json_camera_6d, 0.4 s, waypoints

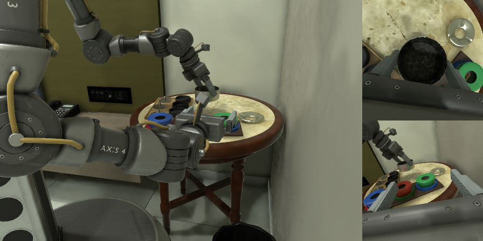R 82 -20 726, 38 -36 85, 92 12 -37, 110. L 98 -116 1023, 48 71 51, 40 34 -85, 91. Base. Camera 532, -4 -92 -38
{"right": {"position": [0.082, -0.020, 0.726], "rotation": [-0.034, -0.924, -0.381, 0.923, 0.118, -0.367], "gripper": 0.110}, "left": {"position": [0.098, -0.116, 1.023], "rotation": [0.777, -0.617, 0.122, 0.401, 0.337, -0.852], "gripper": 0.091}, "base": [0.000, 0.000, 0.000]}

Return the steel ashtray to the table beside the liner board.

{"right": {"position": [0.082, -0.020, 0.726], "rotation": [-0.035, -0.924, -0.382, 0.923, 0.117, -0.367], "gripper": 0.110}, "left": {"position": [0.099, -0.084, 1.036], "rotation": [0.777, -0.617, 0.121, 0.400, 0.337, -0.852], "gripper": 0.081}, "base": [0.000, 0.000, 0.000]}
